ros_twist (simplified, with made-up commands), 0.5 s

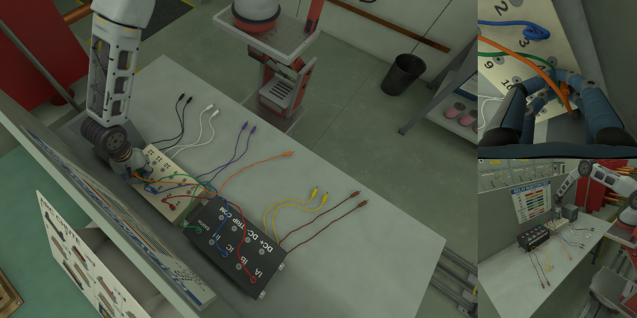R 819 51 83, 1 0 -100, 90 -44 0, 0, tips 18 -6 145, 18 2 145, -18 15 145, -18 -6 145. Base. Camera 862 500 830, -36 -28 -89, -64 77 1

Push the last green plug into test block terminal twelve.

twist: {linear: {x: 0.000, y: 0.000, z: 0.000}, angular: {x: 0.00, y: 0.00, z: 0.00}}
gripper: {position: 0.040}
thumb: {thumb_x: 0.001, thumb_y: -0.140, thumb_z: 0.049}
index: {index_x: 0.000, index_y: 0.121, index_z: 0.078}
middle: {middle_x: 0.000, middle_y: 0.000, middle_z: 0.000}
ring: {ring_x: 0.000, ring_y: 0.000, ring_z: 0.000}
cmd_vel: {linear: {x: 0.000, y: 0.000}, angular: {z: 0.000}}
